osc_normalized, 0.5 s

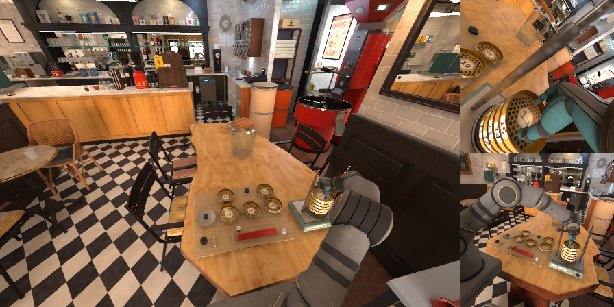R 464 -412 193, 3 -11 -99, 99 -14 5, 37, tips 13 4 105, 13 71 106, 5 37 62. Base. Camera 27 140 788, 81 -16 -56, -20 -98 0

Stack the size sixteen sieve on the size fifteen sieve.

[-0.500, 0.379, 0.066, 0.011, 0.003, 0.080, -0.08, -0.004, -0.097, -0.008, -0.004, 0.118, -0.002, 0.000, 0.000, 0.017, 0.000, 0.000, 0.000]
